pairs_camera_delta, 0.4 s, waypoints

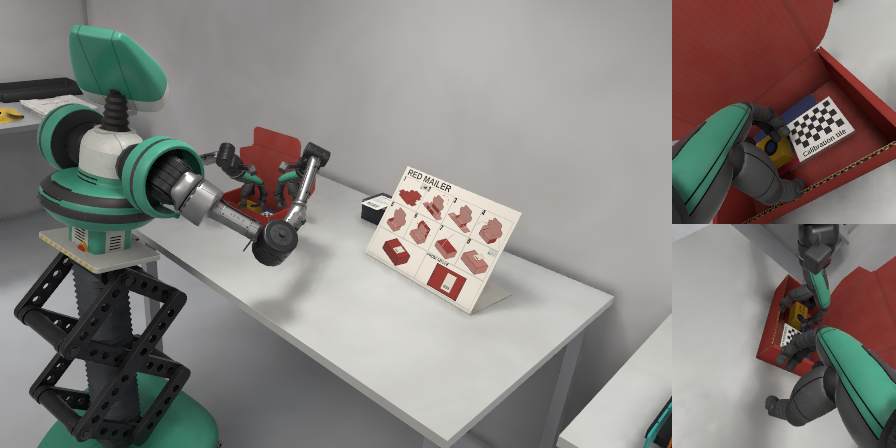R -148 -53 1814, -7 90 42, -66 -36 66, 40, tips 15 19 124, 24 74 125, 6 74 125, -10 40 66, -22 39 60. L -279 -61 1992, -7 91 41, -62 28 -73, 56, tips 15 -11 124, 24 -83 125, 6 -83 126, -10 -40 66, -21 -39 59. Base. Camera 858, 6 -91 -42

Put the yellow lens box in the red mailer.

R: position x=-16 y=-11 z=+48 rotation rx=+8.1 ry=-0.8 rz=-8.5 grip=-11 thumb thumb_x=+0 thumb_y=+9 thumb_z=-1 index index_x=+0 index_y=-5 index_z=-1 middle middle_x=+0 middle_y=-5 middle_z=-1 ring ring_x=+0 ring_y=+0 ring_z=+0 little little_x=+0 little_y=+1 little_z=+0 | L: position x=+4 y=-39 z=-10 rotation rx=+0.0 ry=+0.1 rz=+0.0 grip=-22 thumb thumb_x=+1 thumb_y=-18 thumb_z=-2 index index_x=-1 index_y=+11 index_z=+0 middle middle_x=+0 middle_y=+11 middle_z=-2 ring ring_x=+0 ring_y=+0 ring_z=-2 little little_x=+0 little_y=+0 little_z=-1 | base forward=+0 left=+0 turn_left=+0.0
